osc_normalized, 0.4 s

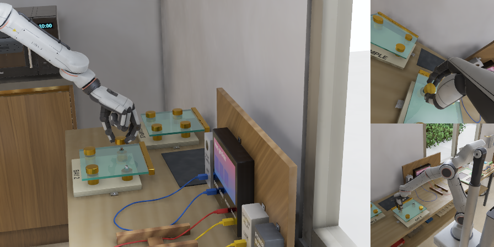R 623 179 105, -1 -1 -100, 98 -20 -1, 30, tips 21 40 177, 34 90 178, 8 92 178, -14 60 80, -31 60 73. Base. Camera 554 -1736 829, 14 93 -34, 99 -16 -3

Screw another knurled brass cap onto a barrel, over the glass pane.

[0.008, 0.006, -0.060, 0.000, 0.000, 0.000, 0.78, 0.000, 0.000, 0.000, 0.000, 0.000, 0.000, 0.000, 0.000, 0.000, 0.000, 0.000, 0.000, 0.000, 0.000, 0.000, 0.000, 0.000, 0.000]
